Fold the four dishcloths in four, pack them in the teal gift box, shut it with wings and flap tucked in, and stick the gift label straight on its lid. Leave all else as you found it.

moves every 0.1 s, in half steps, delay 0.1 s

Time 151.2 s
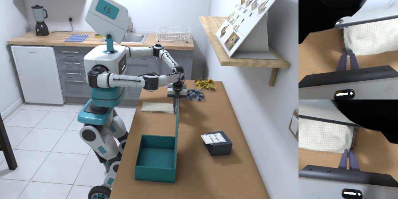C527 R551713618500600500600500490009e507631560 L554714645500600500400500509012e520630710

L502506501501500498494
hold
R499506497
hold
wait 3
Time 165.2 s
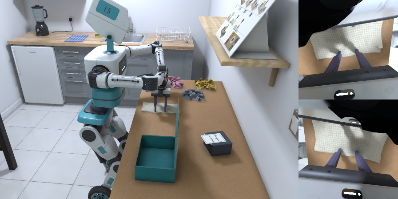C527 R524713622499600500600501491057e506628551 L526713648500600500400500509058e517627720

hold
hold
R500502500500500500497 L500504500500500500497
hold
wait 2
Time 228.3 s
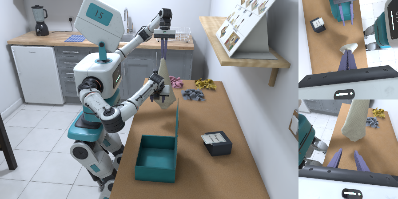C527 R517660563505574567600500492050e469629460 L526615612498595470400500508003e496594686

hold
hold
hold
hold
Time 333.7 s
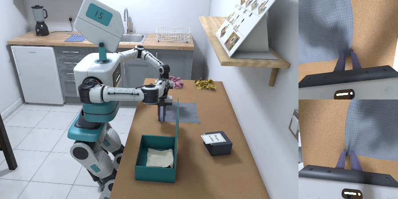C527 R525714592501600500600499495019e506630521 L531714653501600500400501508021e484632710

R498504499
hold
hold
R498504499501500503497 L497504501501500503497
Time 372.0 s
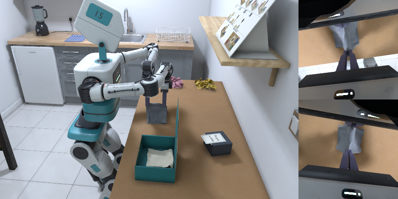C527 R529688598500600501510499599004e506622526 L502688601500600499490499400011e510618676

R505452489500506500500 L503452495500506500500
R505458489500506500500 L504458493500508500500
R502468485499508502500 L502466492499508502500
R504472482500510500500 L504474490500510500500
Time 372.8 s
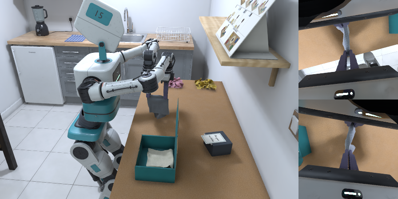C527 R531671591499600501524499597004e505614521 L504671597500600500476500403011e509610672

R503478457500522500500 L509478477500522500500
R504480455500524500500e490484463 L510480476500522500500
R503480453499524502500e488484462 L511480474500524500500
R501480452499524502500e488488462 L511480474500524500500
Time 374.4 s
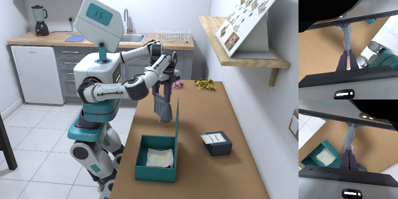C527 R530657552501600501581499559004e492607489 L514656574500600500419500442011e513607647

R498498480498512499500 L507496485498512499500e498494487
R498498485498508499500 L505498489500508500500e498494492
L503500495500504500500
R501500498
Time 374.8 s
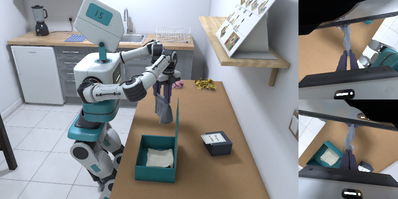C527 R530656547501600501586499551004e490607485 L516656571500600500414500449011e513606644

hold
R500500500
hold
hold
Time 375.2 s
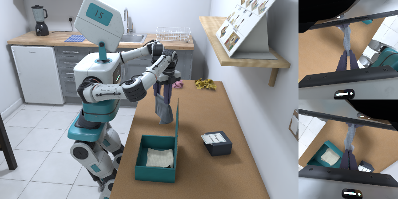C527 R530656547500600500586500551004e490607485 L516656570500600500414500450011e513606644

hold
hold
hold
hold
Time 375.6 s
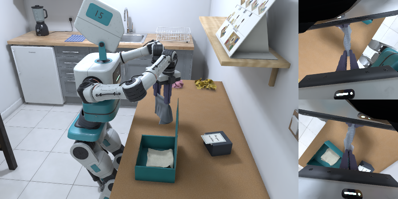C527 R530656547500600500586499551004e490607485 L516656570500600500414500450011e513606644

hold
hold
hold
R504500505498498499500 L500502504498496499500
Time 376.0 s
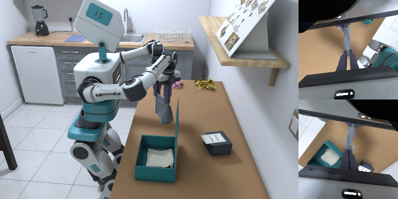C527 R530656547500600500586499551004e490607485 L516656570500600500414500450011e513606644

R509498512495492497500 L501504510497490498500
R512496522492488498500 L502504515495486497500
R515496526491486495500 L503506518493486496500
R518498528491484492500 L506506518490484494500
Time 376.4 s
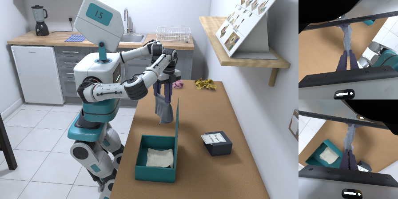C527 R531655550502600497583500555004e492606489 L516656572502600498417500444011e513606647

R520498529491482492500 L507508519490482494500
R521496531489482491500 L506510520491482492500
R521496534490480489500 L508510521489480491500
R523494535488480488500 L509510520490480489500
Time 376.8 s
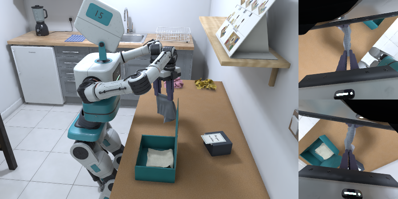C527 R536655556508599491575500566004e496604498 L518658576508599491425500434011e513608656

R523496535488480488500 L509510520490480489500
R521496534489480487500 L512510519488480488500
R520496533491480488500e503484533 L513510517488480488500
R521496531491480488500 L512512515491480488500
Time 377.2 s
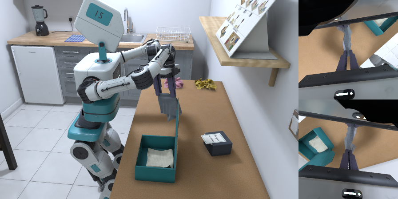C527 R541654564519597484564500577004e498602507 L520660581519597484436500423011e511609665

R520496529492482486500 L513510513491482488500
R521496527492482486500 L517510510491484488500
R521496527491482485500 L519512511492484486500
R522498525492482483500 L520512510492482483500
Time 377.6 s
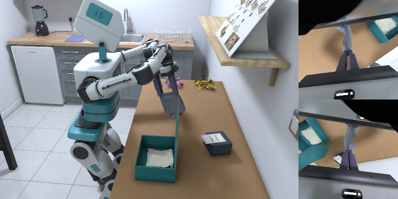C527 R545653570531593481553500585004e499599513 L523663584530593481447500415011e510610671

R524498526492482483500 L523512509492482483500e494498513
R525496527491482480500 L527514510491482480500
R525496527492482479500 L530516509491482480500
R525496527492480479500 L530516509492482479500
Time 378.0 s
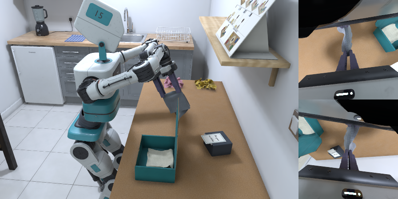C527 R550652576545587480541500591004e499598518 L529666586545587480460500408011e509611674

R525498525492482479500 L533514508494482480500
R526498523495482478500 L533514508494484480500
R524498522495482478500 L534514506494484480500
R522498521494484480500 L532514505495484478500
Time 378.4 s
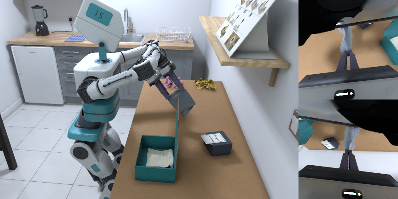C527 R556652582561577483528499596004e499598520 L536669588561578483472500404011e510613673

R521498520495484481500 L531512507496486479500
R519500519497486482500 L529512506497486482500
R517500515499488483500e498496499 L529510506496488483500
R516500512498488485500 L525510506498490485500
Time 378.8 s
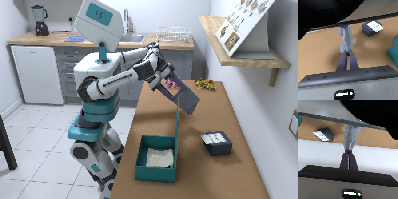C527 R560651586574567488516500599004e499598520 L542672589573567488484500401011e512616669

R513500510498490487500 L520508505498490487500
R509502508501494491500 L517506503499492490500
R506500506500496493500 L511504502500496493500
R503500502 L506502501e500496496
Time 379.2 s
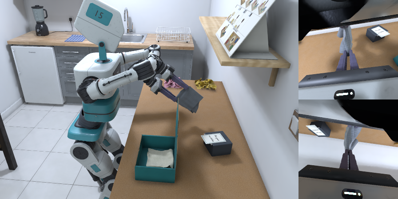C527 R563652589580559493510499600004e499598520 L547673590580559492491500400011e513619666

hold
L500500500500500500500
hold
hold
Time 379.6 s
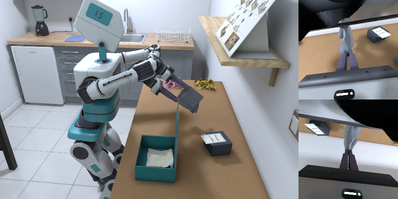C527 R563652589581558493509500600004e499598520 L548674590581558493491500400011e513619666

hold
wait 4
R500500500500498500515
hold
R500500500500500500500
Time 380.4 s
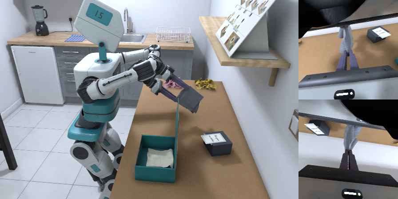C527 R563652589581558494508500600004e499598520 L548674590581558493491500400011e513619666

hold
R499500502500500500517
hold
hold
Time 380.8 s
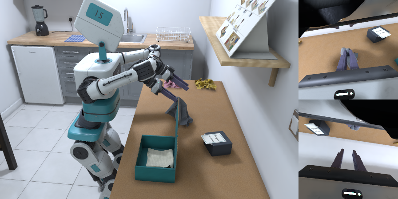C527 R563652589581558493508500600036e499598520 L548674590581558493491500400011e513619666

R500498500
R498496499
R489490498
R479480496
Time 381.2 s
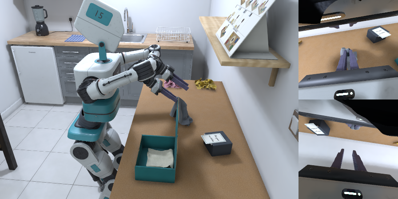C527 R563651589581558494508500600036e499598520 L548674590581558493491500400011e513619666

R469468493 L500498500
R461462490
R458464488 L500498500
R461470488 L499496502500500504500
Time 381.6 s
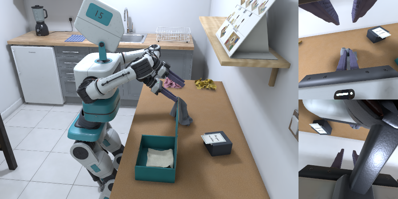C527 R556644587582557494508499600036e497594518 L548674590581558493491500400011e513619666

R468480483501504503500 L498492503502500508500
R475488480501506506500 L496488502503500511500
R479492473501510510500 L496486502501500514500
R479490466503514514503 L495484504500500516500
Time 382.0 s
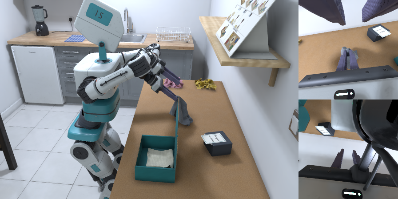C527 R549640583580560492511499599036e494591515 L547672591577563494492500400011e513617667

R478490463504516517500 L494482506501500517500
R480492460505520519500 L493480503502500520500
R482494456506522520500 L493478503503500523500
R481494455508524521500e492494483 L492478505503500523500
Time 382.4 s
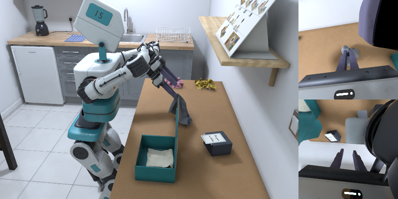C527 R544638575570570484524498597039e493589511 L546668592567574494492500400011e511614670

R480494452507526523500e490490482 L492476505501500522500
R480494452507526523500e484484483 L492476505501500522500
R479496454507524523500e480480483 L492476505503500523500
R478498456508524521500e480480483 L492476502504500521500
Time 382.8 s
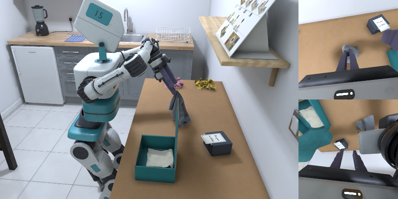C527 R540637564553582477542498590039e491587507 L544662593554584495492500400011e510611671

R478498459509524520500e483486482 L492478502503500518500
R476500462508524517500e483488482 L493478500501500517500
R475502464508522514500e479486480 L494478499501498517500
R473504464508522514500e482492475 L491476495501500517500
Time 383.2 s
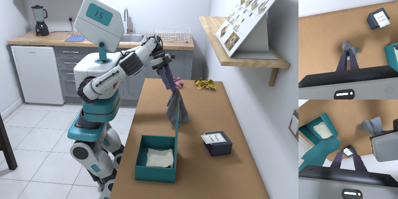C527 R535637556536590475558499581039e486584503 L543657593541591497492500400011e510609670

R468506464511524513500 L489476487501500517500
R466508463513526513500 L490474482501500517500
R465512462515526514500 L489472477501500517500
R465514462516526512500 L488472474501500517500
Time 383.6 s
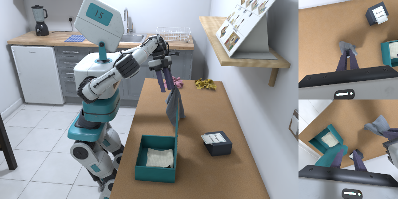C527 R528638548523595478572499569039e483584496 L540652590528596497492500400011e511606665

R464514464514528511500 L489472472501500517500e499478460
R463514465514528511500 L487472471501500517500e495468459
R462516467514526511500 L488472469502500515500e491466457
R463516468515524509500 L489474468501500514500e494476456
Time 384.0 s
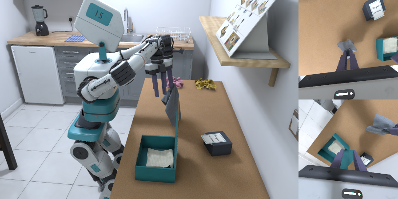C527 R520641540511598486585498553039e479588485 L538645584515599499492500400011e510601656

R467516470515524509500 L488476469501500514500e491476457
R472514473514522508500 L491478473502500513500e487472459
R474514477512518507500 L492480474501500510500
R478512482509516505500 L493484477499500509500
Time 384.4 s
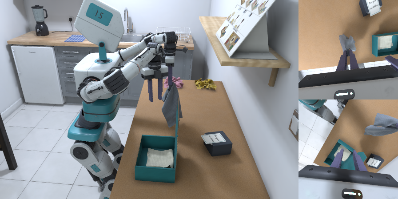C527 R513645533503600496593499537039e473593475 L535640577505600500492500400011e508595646

R482508487507512504500 L493488484500500507500
R489506491505508503500 L496492491e492488486
L499496494499500502500e495486490
R498502499 L499498497
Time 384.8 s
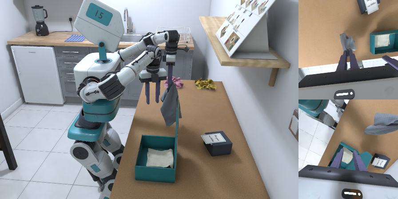C527 R510646531500600501596500529039e469596470 L534638574500600500492500400011e507593641

L500500500500500500500
hold
hold
hold
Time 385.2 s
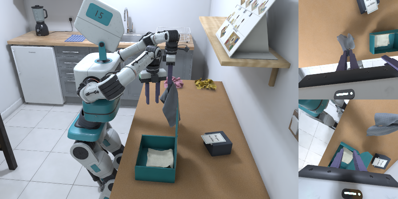C527 R510647531500600500596500529039e469596469 L534638574500600500492500400011e507593640

hold
hold
hold
hold
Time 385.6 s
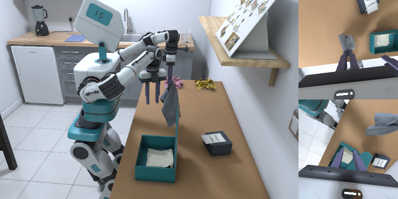C527 R510647531500600500596500529039e469596469 L534638574500600500492500400011e507593640

hold
hold
hold
hold
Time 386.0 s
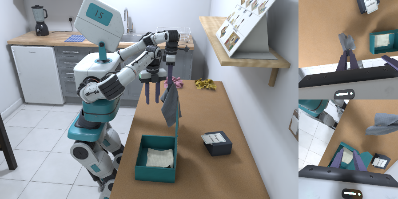C527 R510647531500600500596500530039e469596469 L534638574500600500492500400011e507593640

hold
hold
hold
hold
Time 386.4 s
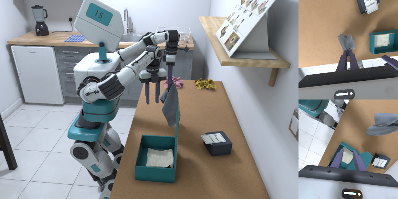C527 R510647531500600500596500530039e469596469 L534638574500600500492500400011e507593640

hold
hold
hold
hold
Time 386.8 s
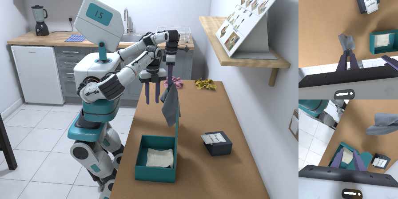C527 R510647531500600500596500530039e469596469 L534638574500600500492500400011e507593640

hold
hold
hold
hold
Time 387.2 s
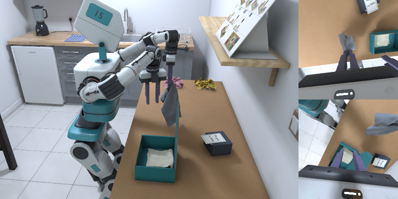C527 R510647531500600500596500530039e469596469 L534638574500600500492500400011e507593640

hold
hold
hold
hold
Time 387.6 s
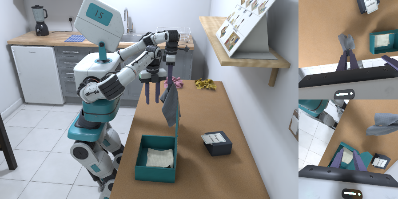C527 R510647531500600500596500530039e469596469 L534638574500600500492500400011e507593640

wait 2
L500504504
L501510510
L502516515
L502518520
